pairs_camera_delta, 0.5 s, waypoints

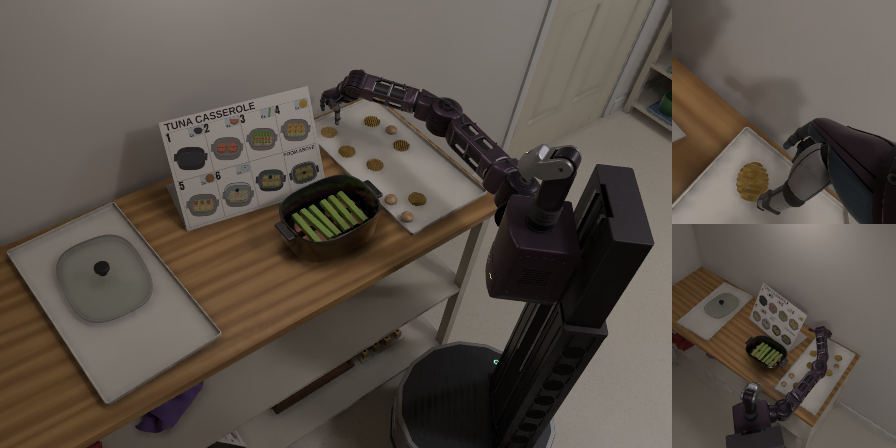R -19 -338 2080, -7 66 75, -57 -64 51, 42, tips 13 2 105, 13 76 106, 5 37 62, -8 34 56, -18 33 50. Base. Camera 1398, 6 -67 -74

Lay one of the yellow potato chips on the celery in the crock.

position x=-5 y=+44 z=+46 grip=-1 thumb thumb_x=+0 thumb_y=+0 thumb_z=+0 index index_x=+0 index_y=+0 index_z=+0 middle middle_x=-1 middle_y=+0 middle_z=+0 ring ring_x=+0 ring_y=+1 ring_z=-1 little little_x=+0 little_y=+0 little_z=+0 | base forward=+0 left=+0 turn_left=+0.0
